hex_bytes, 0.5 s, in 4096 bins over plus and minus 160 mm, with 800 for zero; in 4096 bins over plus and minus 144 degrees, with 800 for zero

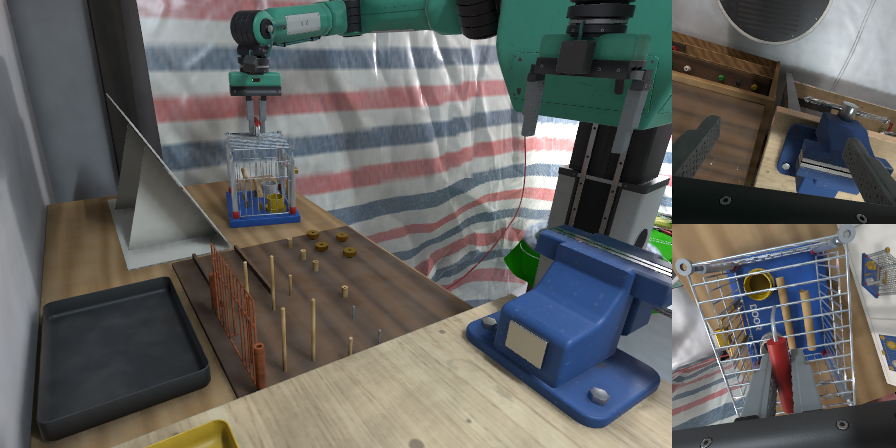R -179 184 1004, 0 100 0, -96 0 -27, 13. L 313 104 568, 0 100 0, 59 0 -81, 110. Base. Camera 387, 1 39 92, 100 -2 0

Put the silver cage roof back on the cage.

7FA7F68957FE806800EE68047FF7FF800800800000800800800
